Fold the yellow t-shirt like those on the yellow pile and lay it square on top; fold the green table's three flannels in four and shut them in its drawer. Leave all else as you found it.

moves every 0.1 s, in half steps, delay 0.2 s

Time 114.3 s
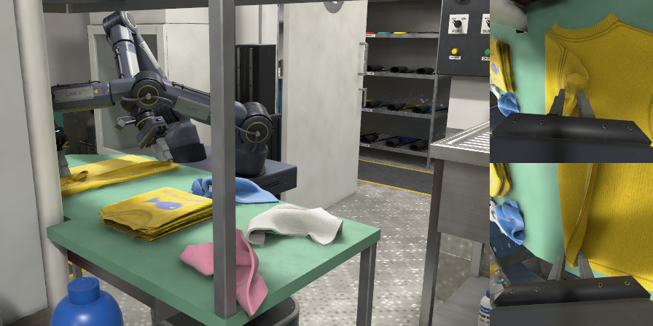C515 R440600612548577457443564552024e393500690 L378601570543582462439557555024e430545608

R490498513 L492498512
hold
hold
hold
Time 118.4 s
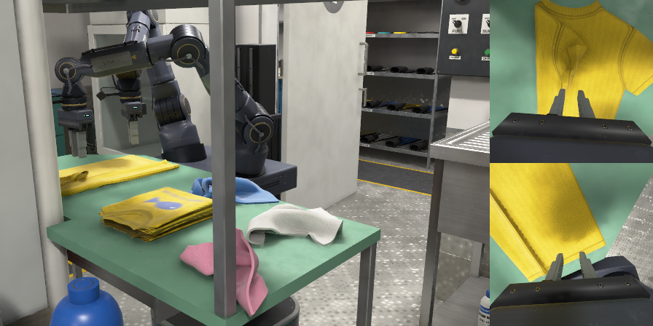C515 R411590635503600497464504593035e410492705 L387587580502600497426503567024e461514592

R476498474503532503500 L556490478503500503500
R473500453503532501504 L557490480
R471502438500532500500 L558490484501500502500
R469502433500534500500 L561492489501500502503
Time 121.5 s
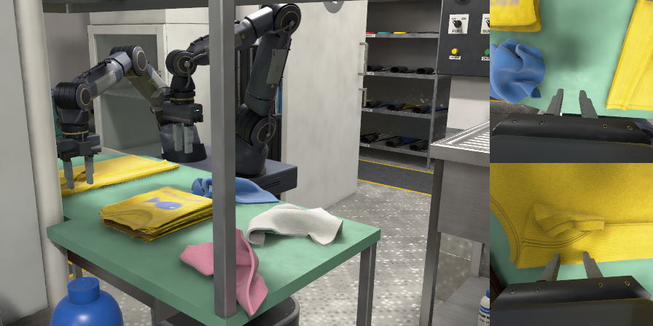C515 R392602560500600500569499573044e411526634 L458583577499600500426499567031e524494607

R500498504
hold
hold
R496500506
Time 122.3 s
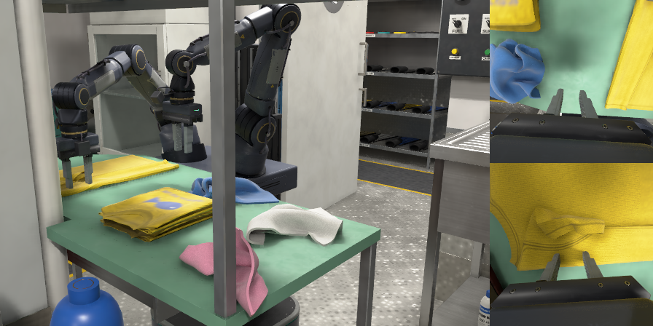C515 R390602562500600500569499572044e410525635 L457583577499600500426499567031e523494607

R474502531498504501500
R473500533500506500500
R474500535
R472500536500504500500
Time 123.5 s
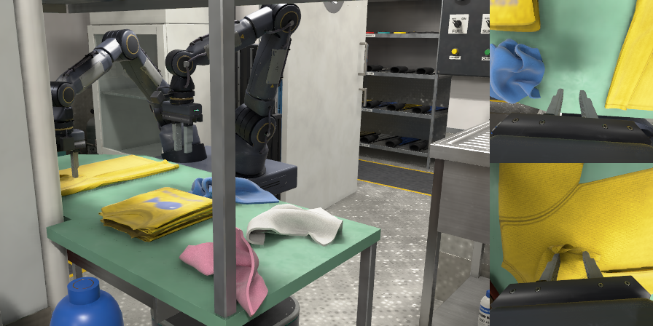C515 R374603581500600500575500566044e403514648 L457583577499600500426499567031e523494607

R487482516500488500500
R490482511500488500500
R491482510500490500500
R495486509500492500500
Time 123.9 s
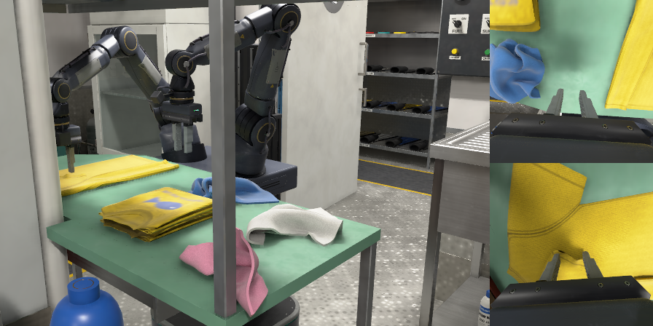C515 R370600586500600500571500571044e400512653 L457583577499600500426499567031e523494607

R498490505
R499494503500498500500
hold
hold
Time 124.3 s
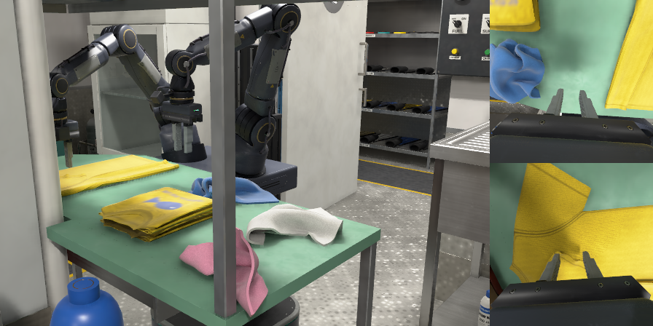C515 R369598587500600500567500574044e400511654 L457583577499600500426499567031e523494607

hold
hold
hold
R503500501
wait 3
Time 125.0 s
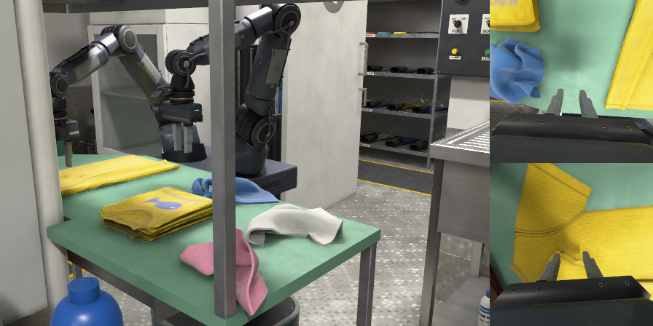C515 R369598587500600500567500574044e400511654 L457583577499600500426499567031e523494607

R498498505500496500500 L491500515
R492496508500490500500 L481502528
R489494509500484500500 L474504540
R485494511498480501497 L467506549
R482492514498474501500 L457508562
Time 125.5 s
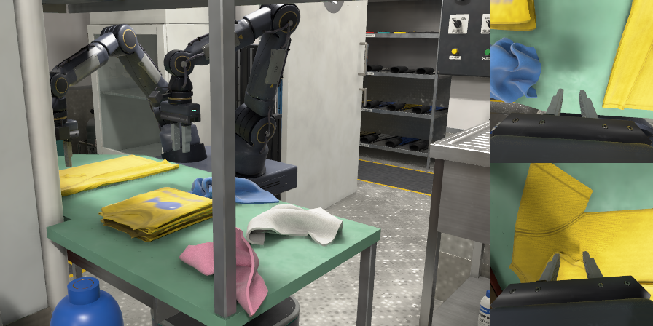C515 R368598588500600500564500576044e400511654 L455583580499600500426500567031e523494607

R481492517500472500500 L450510572499500498500
R478492516500470500500 L445510576
R477492517501468502497 L443510579
R477492518501468502500 L443510581501502502500
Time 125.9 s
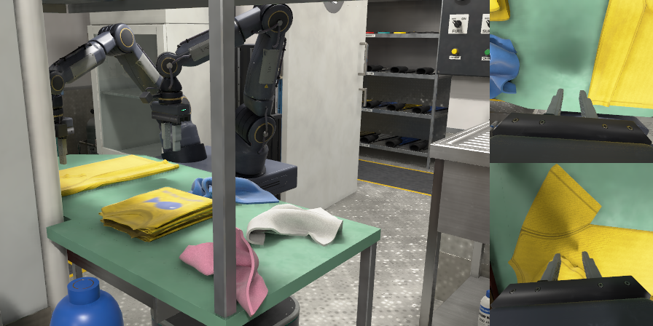C515 R364596591500600500547500588041e396511658 L445586594501600499426501567031e514494603

R479492518500468500500 L443512579
R477492518500468500500 L441514575
R473494518500466500497 L438516579e416512493
R470500522500468500500 L439516576
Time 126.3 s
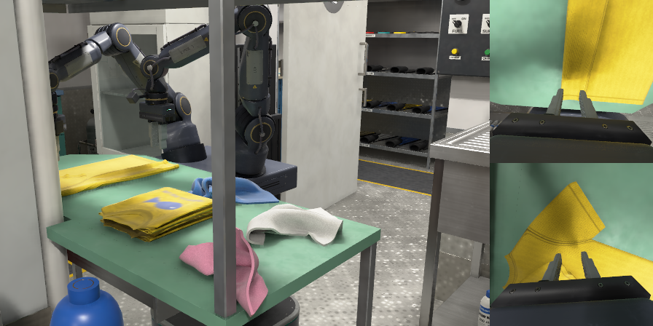C515 R359595594500600500524500597038e393511661 L432588612500600499427501568031e499495601

R467504525500468500500 L440516574
R467504525500468500500 L440516574
R465504526500468500500 L441518575
R467506525500470500500 L445518569
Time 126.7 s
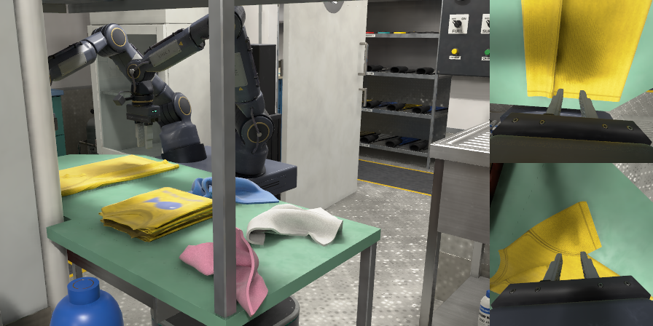C515 R352595599500600500498500600035e389512664 L418592628500600500427501568031e480498603

R468508522500472500500 L448518566
R477516517500478500500 L459524550
R487524510500486500500 L475530533
R496528506 L491532515
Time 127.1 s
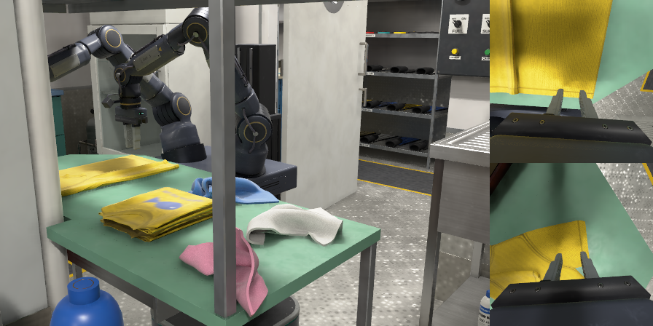C515 R344597604500600500477500597035e385513667 L406596643500600499427501568031e465502610

R501526502 L498528505
R503516501 L502516499500500500500
L502504499
hold
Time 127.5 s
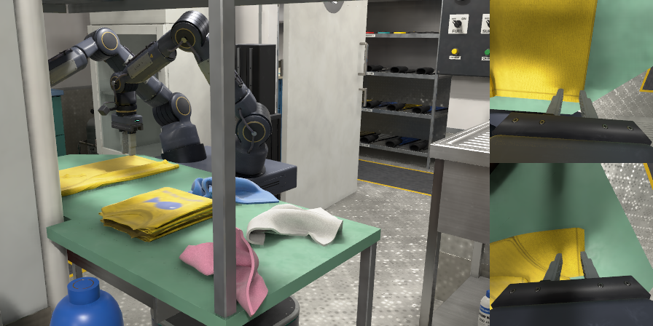C515 R343603605501600500472500596035e383515666 L404603646500600499427500568031e461504611

L503498501
hold
hold
R502498499 L504498498
R504498498 L506498498
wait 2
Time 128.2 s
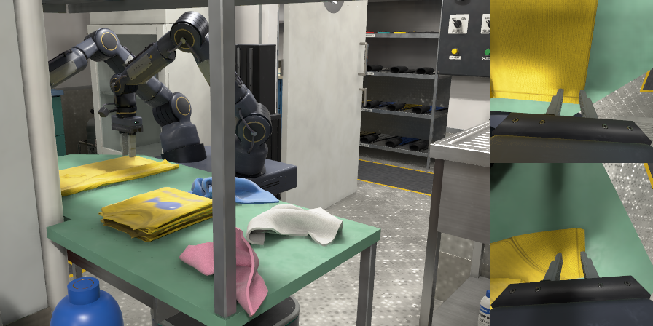C515 R343603605500600500473500596035e383515666 L404603646500600500427501568031e461504611

hold
L503500501
R502502499 L503504501
R502504499 L503506501
R503506501 L502504499
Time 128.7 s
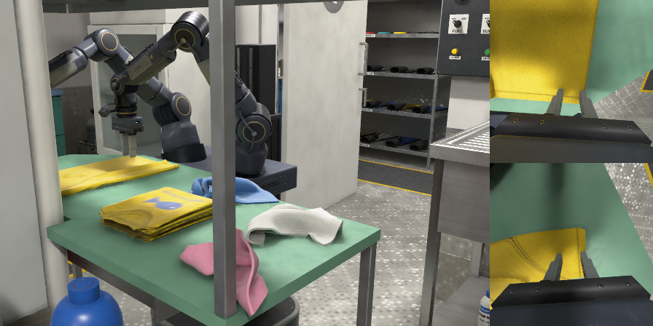C515 R343604605500600500473500596035e383515666 L404604646500600500427501568031e461505611

R503506501 L502504499
R501504502501498502497 L503504501
R503506501500498500505 L503504501500500500496
R502506499500500500500 L502506499
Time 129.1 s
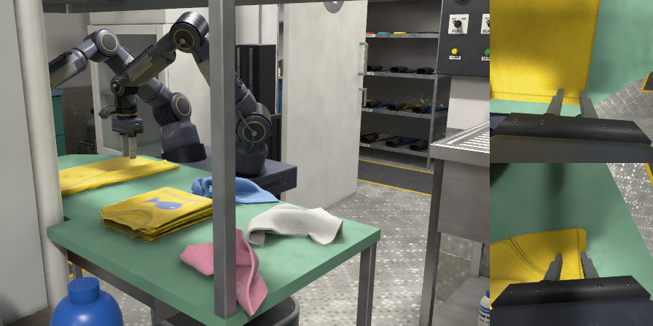C515 R343605605500600500473500596035e383515665 L404605646500600500427501568031e461505611

R502504499
L502504499
hold
hold
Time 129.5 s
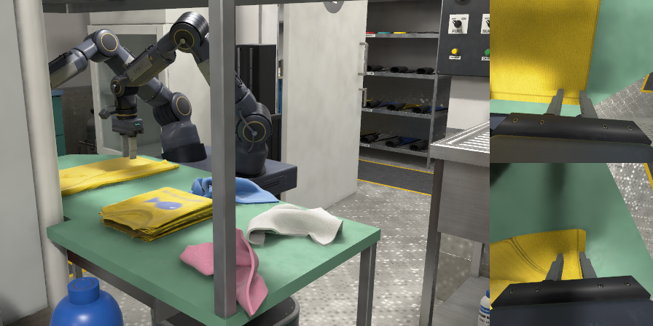C515 R343605605500600500472500596030e383515665 L404605646500600499427501568029e461505611

R502504499498500501497 L504504498500500500496
R503504497
R503504497500500500496 L506502498500500500497
R505504496
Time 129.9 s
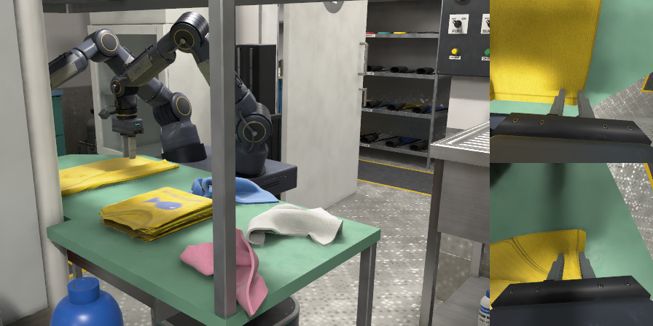C515 R343605605500600499472500596027e383515665 L404605646500600499427501568023e461505611

R505504496500500500496 L506504498500500500497
R505504496 L506504498
R505504496500500500497 L506504498500500500497
R505504496 L506504498
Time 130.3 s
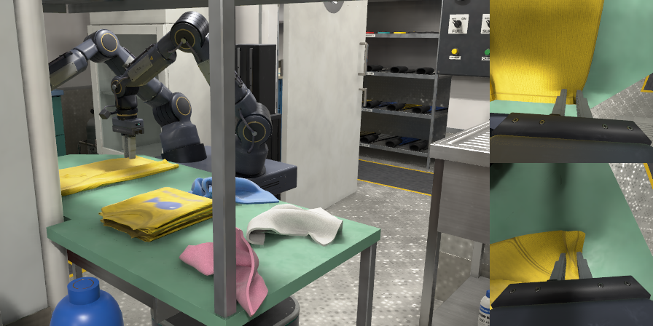C515 R343605604500600500473500596020e383516664 L405605645500600499427501568018e461505611

R505504496500500500496 L506504498500500500496
R505504496 L507504497
R505504496499498498496 L506504498500500500497
R505504496 L506504498
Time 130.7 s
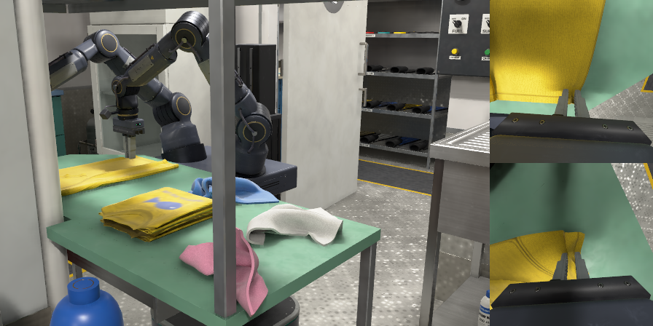C515 R344605603500600500473500596013e383516664 L405605645500600500427500568011e462504611

R505504496500500500497 L506504498500500500497
R504504494 L507504495
R505504496 L507504495
R505504496 L507504497
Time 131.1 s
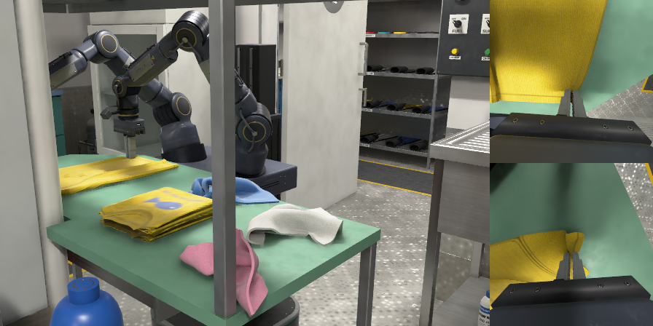C515 R344605602500600500472500596005e383517663 L406605644500600500427500568004e462504610

R505504496
L506504498500500500490
hold
hold
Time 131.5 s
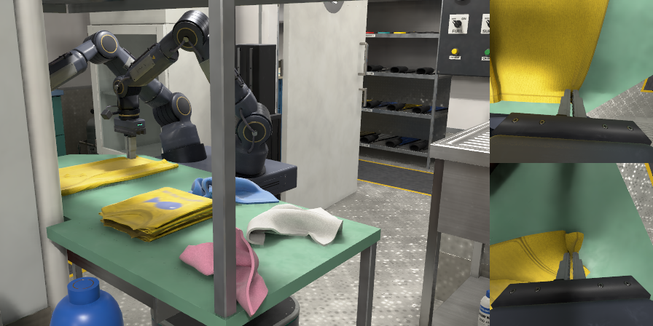C515 R344605601500600500472500596005e383517663 L406605644500600500427500568003e463504610

R504506498
L504506498
hold
R504504500 L504504498
hold
hold
R504506500
hold
hold
hold
R504504500
hold
hold
R504506500
hold
hold
hold
hold
R504504500
hold
hold
R503506501
hold
hold
hold
L504506498
R504504500
L504504498
R504506500
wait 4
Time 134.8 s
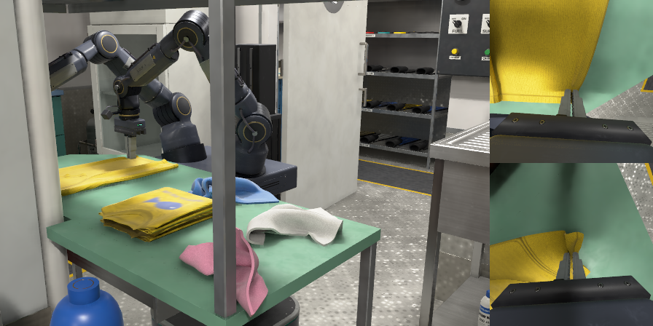C515 R344605601500600500472500596005e383517663 L406605644500600500427500568003e463504610

hold
R503504501
hold
R504506500
hold
hold
L504506498
hold
L504504498
hold
hold
hold
R504504500
hold
hold
R503506501
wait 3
R504500500500500504500 L504502498
R504492500499500507500 L504498498503500501500
R506484498498498512500 L504494498504500505500
R506476498500498515500 L504490498504500505500
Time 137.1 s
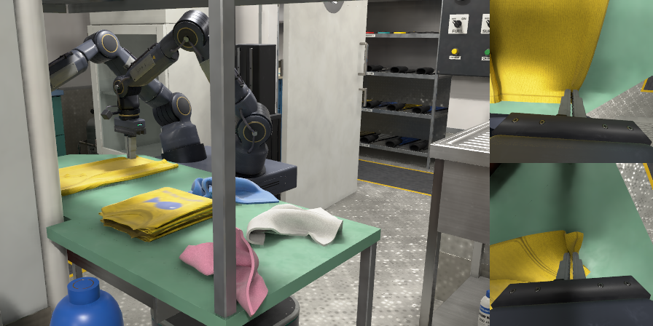C515 R344604601498600500472500596005e384516663 L406605644500600500427500568003e463504610

R507470495499498518500 L506488499507500506500
R508468494500496520500 L506486498508500508500
R513462490501494523500 L507484495508500508500
R517462488500494526500 L508484494508500509500
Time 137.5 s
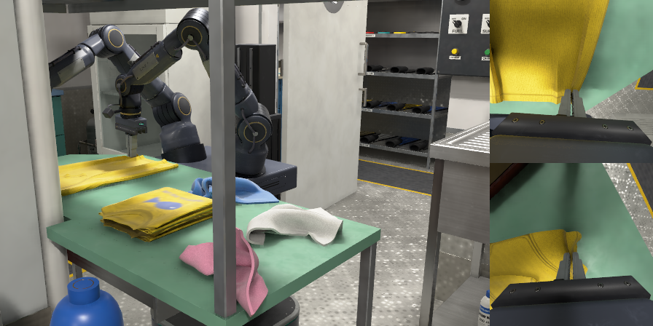C515 R345598600484599499471496595005e390511664 L407602643495600505427493568003e468502607

R520462485500490526500 L510484493510500509500
R521464482503488527500 L512486493510500509500
R522468480505488526500 L509488492510500509500
R525470478504486524500 L511488491510500509500
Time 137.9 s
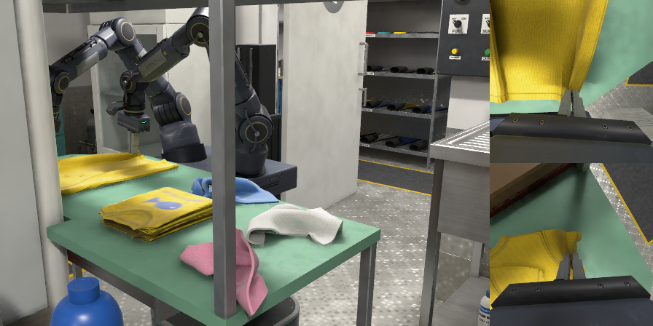C515 R349591597466594499465489593005e399505664 L409599642489599512428484567003e474500603

R529474477505484522500 L514488492508500509500
R531478476507482521500 L514490492509500511500
R530482474509482520500 L513492490511500510500
R529484472509482520500 L512494488510500509500
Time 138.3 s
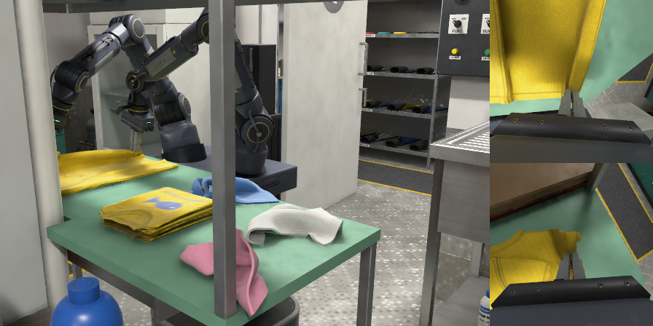C515 R355585591450587497457478588005e407503661 L411597640481596519429473565003e482499599

R529490472511482519500 L511496491508502509500
R532494473512480517500 L512498493508502509500
R532498473513480514500 L513500490510500509500
R532502473514480513500 L513500490510500509500
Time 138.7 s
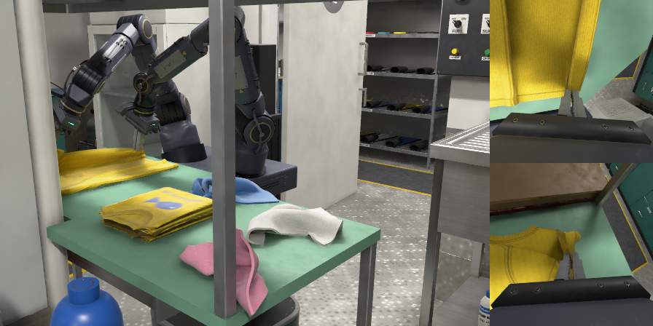C515 R360583586440580496450467580005e412504658 L413596637476594525432465564003e487499596

R530504474516480513500 L511502491508502509500
R530508474518482512500 L512502493509502511500
R527512477519482509500 L510504493509500511500
R527516477521482508500 L510506493508500509500
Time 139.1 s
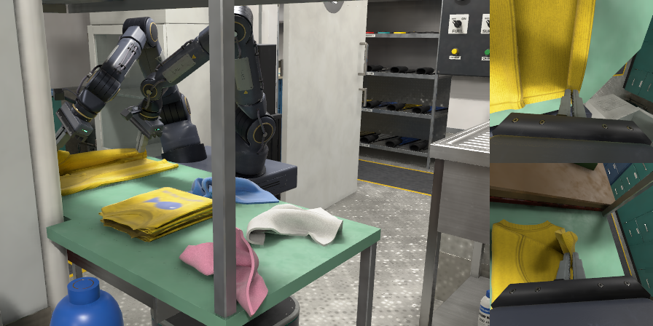C515 R367584579433574496443451566005e419507651 L416596635469589533435454561003e494500591

R524520479523484508500 L508506494508502509500
R523522482522486506500 L508506494508500509500
R520524485524486505500 L507508497508500509500
R516526487524488505500 L506508499509502511500
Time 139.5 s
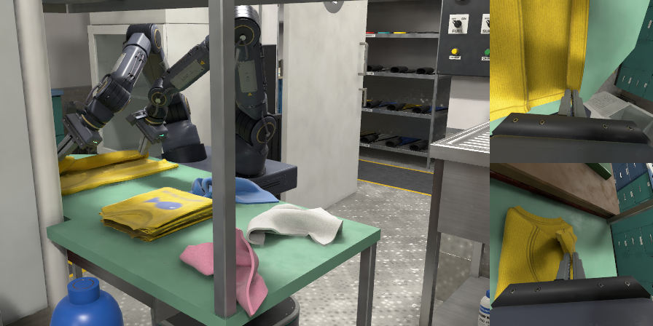C515 R373588574429570500438438549005e422512644 L418598633462584539439446558003e498502587

R515528489525490502500 L504510498509500511500
R512528493524492500500 L504510498508500509500
R507526495522494499500 L502508499
R506524498520494496500 L501506502503500503500
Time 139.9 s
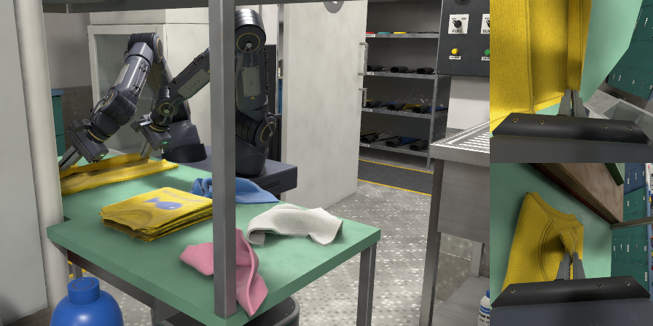C515 R376594571428569506436430533005e424517638 L419600632457579544443438555003e500505582

R503522501517496493500 L499506503
R501518502512498493500 L501504502
R501514502510500493500 L502504504
R501508502509500496500
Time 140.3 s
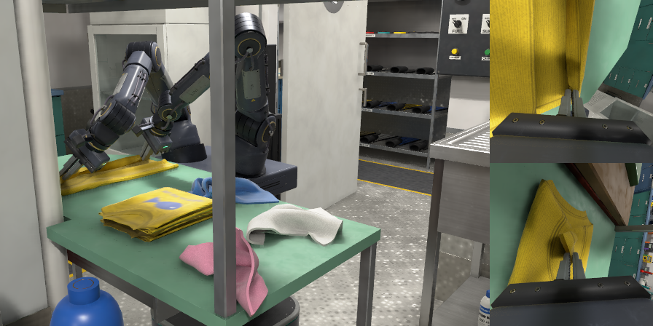C515 R377600570430570514432429519005e422524632 L419601632455577546445436553003e500507578

L499502503
hold
hold
hold
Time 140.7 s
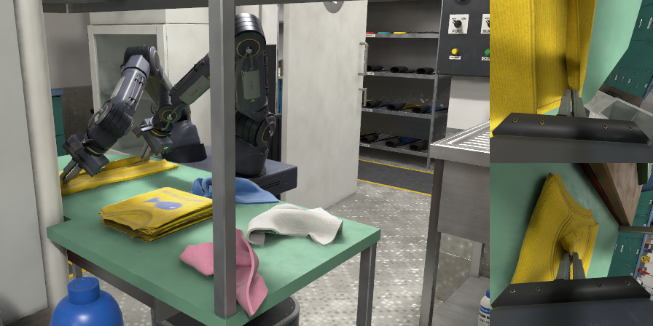C515 R377601570432571517431429516005e422526631 L419602632455577546445436553003e500507578

hold
R499500503
R497500503 L498498505
hold
L499500503
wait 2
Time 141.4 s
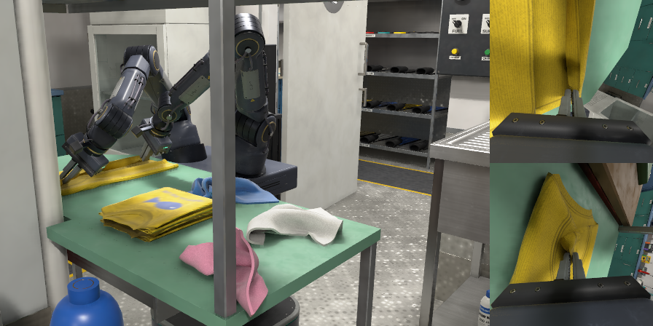C515 R376601570431571517431429517005e422526631 L419602632455577546445436553003e499507578

R497494503500500500519 L498494505498500501519
R493490505 L495490509
R492488506 L493490509
R493490503 L494492507
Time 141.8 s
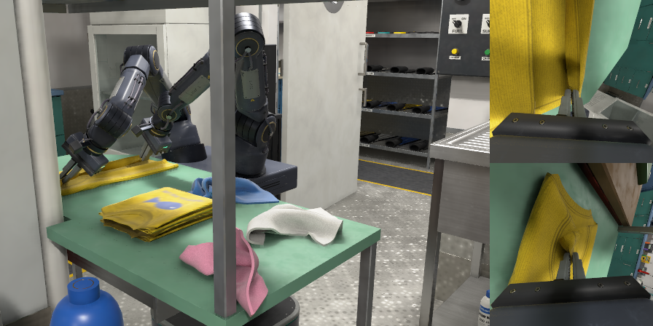C515 R376600570431571517431429517007e421526632 L418601633455577545445436554003e499507580

R494494502 L498494505
hold
hold
hold
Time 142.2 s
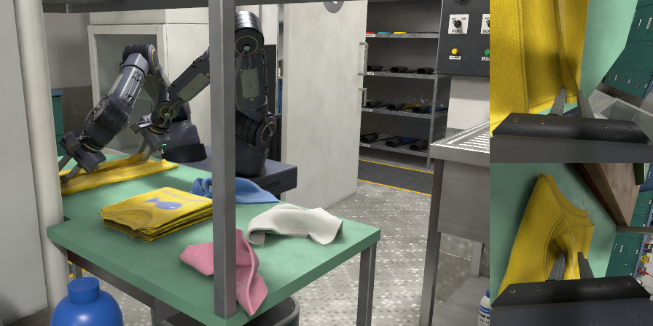C515 R375599571432571517431429516024e421525632 L417600633455577545445436554022e499506580

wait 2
R502498504498500496500 L500500500499500498500
R503498503497500493500 L504500498497500497500
R503500501498500490500 L506500498494500496500
R504500500497500488500 L507502495493500494500
R507500501496500485500 L507502495492500491500
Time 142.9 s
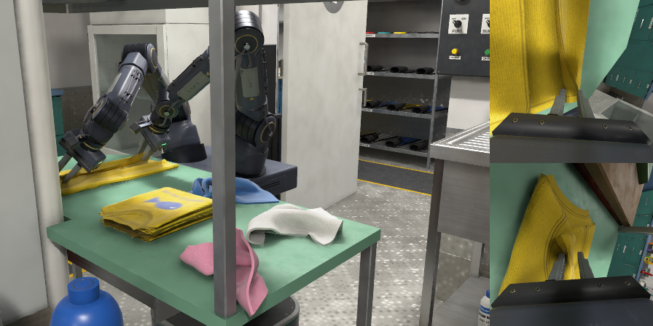C515 R375599571434574516429432517024e420524633 L418600633456578544444438555022e499506581

R507502501495500483500 L508502494491500489500
R507504501494500481500 L510502493489500490500
R509502501495500478500 L511504491489500490500
R511502500494500476500 L513504490488498488500
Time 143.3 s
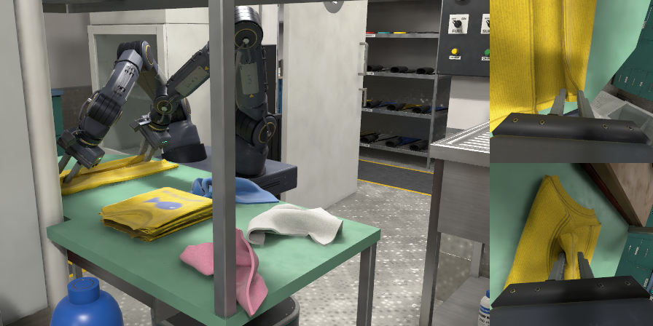C515 R376600570443581514421441519024e416523635 L419601631461584539440445558022e499503585

R511502500494500476500 L513502490488498488500
R511502500495500478500 L511502491488500488500
R514502498495500478500 L511502491488500488500
R516502497494502476500 L512502493488500488500
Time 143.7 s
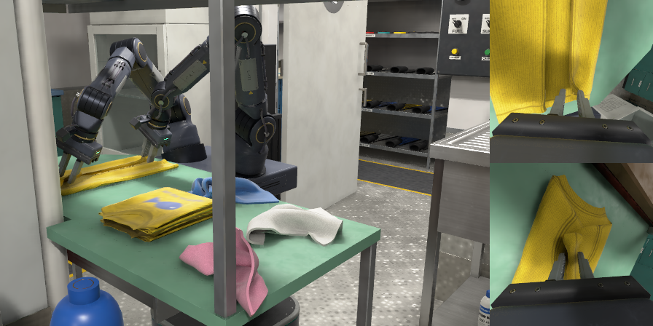C515 R379601570460591510412459521024e409522638 L422602628470591530435457563022e498499591

R519502498494500476500 L512500493488500488500
R517502499495500478500 L511500491488500488500
R519502498495500478500 L511498491486500488500
R526502495494500476500 L513498490488500488500
